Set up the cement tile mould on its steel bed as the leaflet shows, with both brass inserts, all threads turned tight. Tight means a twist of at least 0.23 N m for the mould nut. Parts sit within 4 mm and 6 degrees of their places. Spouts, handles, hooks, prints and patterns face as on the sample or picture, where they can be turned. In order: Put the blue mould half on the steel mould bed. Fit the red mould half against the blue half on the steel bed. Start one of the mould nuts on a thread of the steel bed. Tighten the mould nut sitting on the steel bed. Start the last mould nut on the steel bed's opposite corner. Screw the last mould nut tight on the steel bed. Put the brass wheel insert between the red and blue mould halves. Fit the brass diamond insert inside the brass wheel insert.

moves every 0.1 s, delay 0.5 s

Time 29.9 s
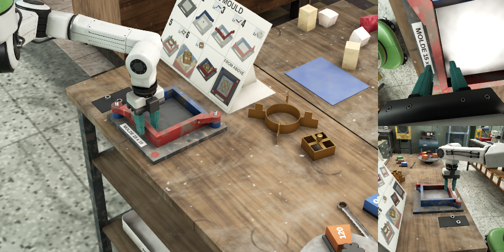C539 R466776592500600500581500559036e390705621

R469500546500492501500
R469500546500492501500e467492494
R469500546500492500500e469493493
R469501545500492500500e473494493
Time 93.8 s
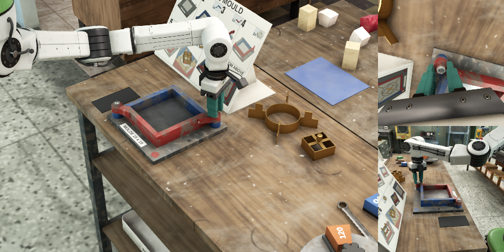C539 R515775603500600500451500413026e432717604

hold
R500500500500504500500
R500500500500523500500
R500500500500543499500e500491506
R500500500500553499500
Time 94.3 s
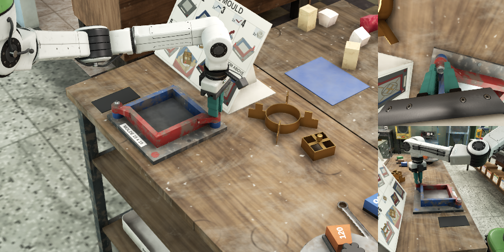C539 R515775603500600500451500413017e432717604

R500500500500556500500
R500500500500556500500
R500500500500556500500e501491504
R500500500500556500500
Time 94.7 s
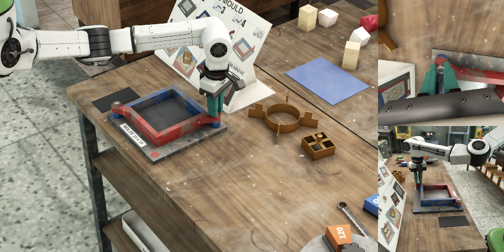C539 R515775603500600500427500432016e432715605

R500500500500557500500
R500500500500557500500e501491504
R500500500500556500500
R500500500500556500500
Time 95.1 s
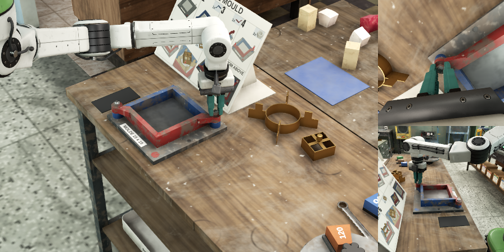C539 R515775603500600500400500505016e432712607

R500500500500556500500e502492502
R500500500500557500500
R500500500500557500500
R500500500500556499500e501493503
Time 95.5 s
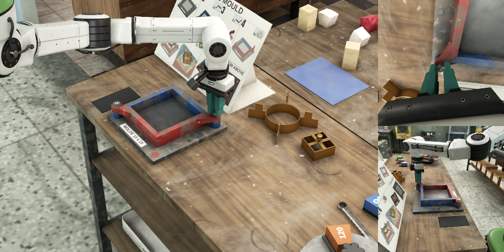C539 R515775603500600500434500575016e433708609

R500500500500556499500
R500500500500556500500
R500500500500556500500
R500500500500556500500e500492502
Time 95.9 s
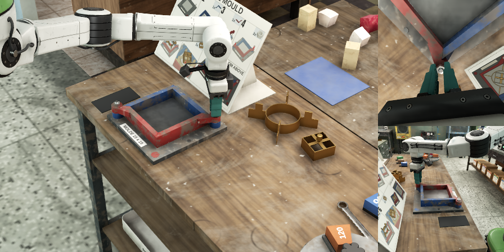C539 R515775603500600499509501600016e433706609

R500500500500557500500
R500500500500557500500
R500500500500556500500
R500500500500556500500e501495501
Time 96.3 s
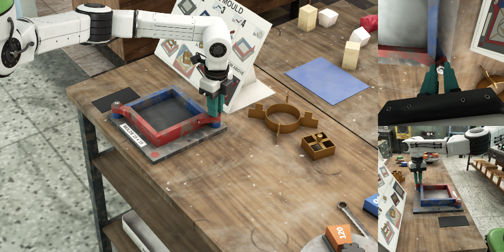C539 R515775603500600500578501563016e434704610

R500500500500556500500
R500500500500556500500
R500500500500553500510e501495501
R500500500500534500500
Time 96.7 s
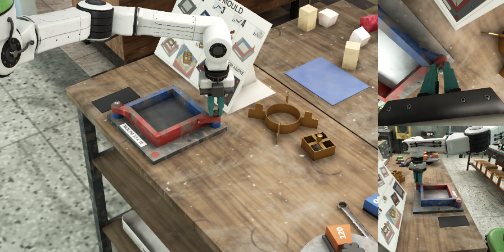C539 R515775603499600500599501487016e434702610

R500500500500514500500
hold
R500499500
hold
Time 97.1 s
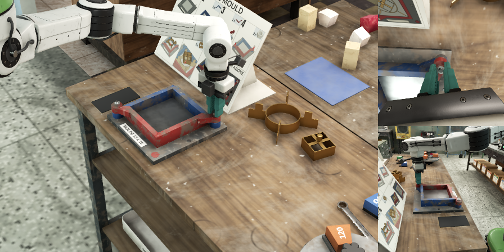C539 R515776603500600500561501421016e435700611

hold
hold
R500500500500477500500
R500500500500455500500
R500500500500445500500e498502500
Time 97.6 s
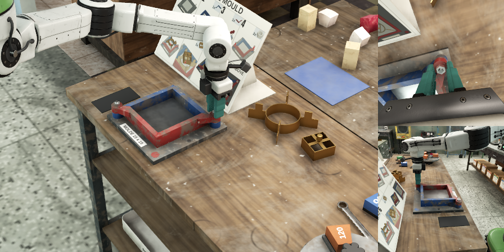C539 R515776603500600500551501414026e435699611

R499500500500444500500
R499499500500444500500
R500500499500444500500
R500500499500444500500e500503499
R500499499500443500500
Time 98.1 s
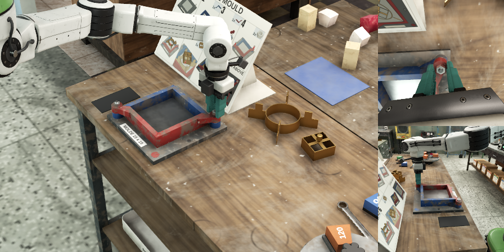C539 R515776603500600500580500441026e435700611

R500499500500443500500
R500500500500444500500
R500500500500444500500e499504499
R500500500500444500500
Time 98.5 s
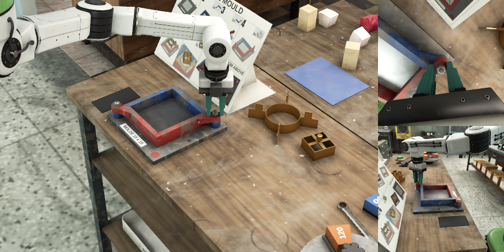C539 R515776603500600500599500517026e434702610

R500499500500444500500
R500500499500444500500e499506498
R500499500500443500500
R500499500500443500500
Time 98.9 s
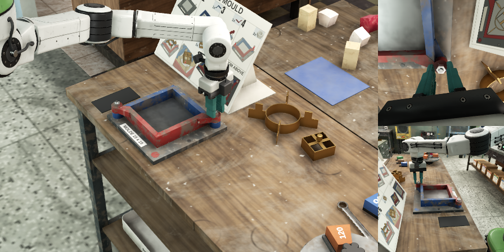C539 R515776603500600500556500583026e433705610

R499500500500444500500e499506498
R500500499500444500500
R500500500500444500500
R500500500500444500500e500507497
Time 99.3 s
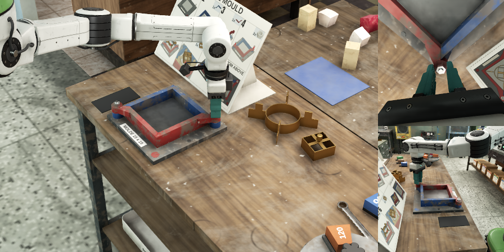C539 R515776603500600500479500598026e433707609

R500500500500444500500
R500499500500443500500
R500500499500443500500e499508496
R500500500500444500500
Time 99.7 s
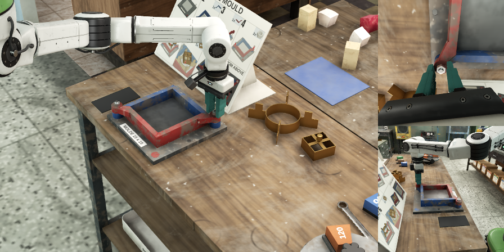C539 R515775603501600500415500553026e432710608

R499499500500444500500
R499500500500447500500e499507496
R500499500500466500500
R500500500500487500500
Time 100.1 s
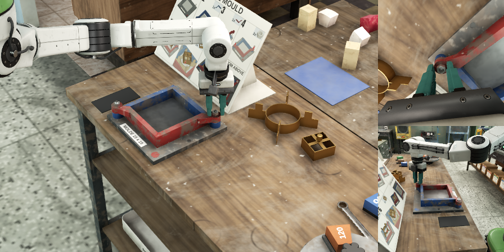C539 R515776603500600500403500475026e432713606

hold
R500500500500500500474
R500499500
hold
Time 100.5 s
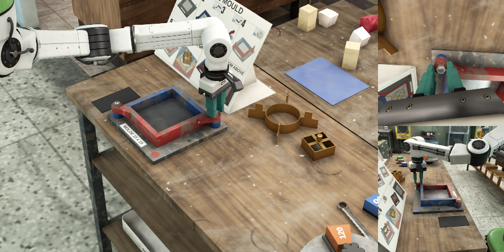C539 R515776603500600500447500415026e432716605

hold
hold
hold
R500500500500504500500
R500500500500522500500
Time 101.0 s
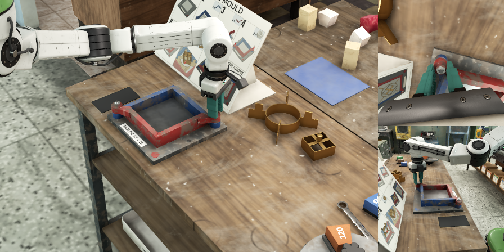C539 R515776603500600500451500413026e432716605

R500500500500543500500
R500500500500554500500e500490506
R500500500500556500500
R500500500500556500500
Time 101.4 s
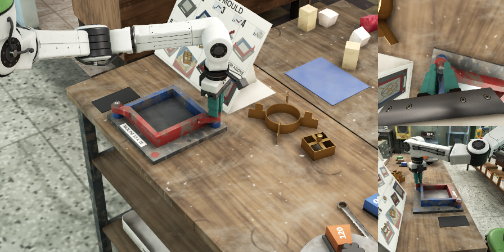C539 R515775603500600500450500413016e432716605

R500500500500556500500
R500500500500556500500e500491504
R500500500500556500500
R500500500500557500500
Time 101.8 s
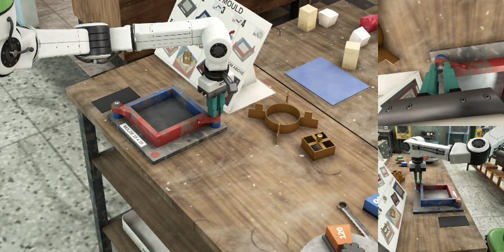C539 R515776603500600500410500456016e432713606

R500500500500557500500e502492503
R500500500500556500500
R500500500500556500500
R500500500500556500500e500492503
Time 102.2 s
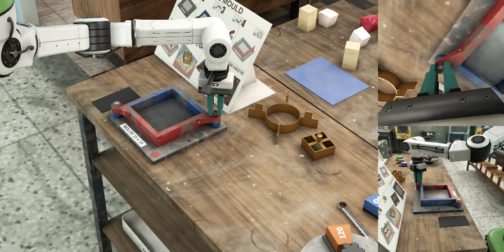C539 R515776603500600500406500534016e433710608

R500500500500556500500
R500500500500556500500
R500500500500557500500
R500500500500557500500e502493502
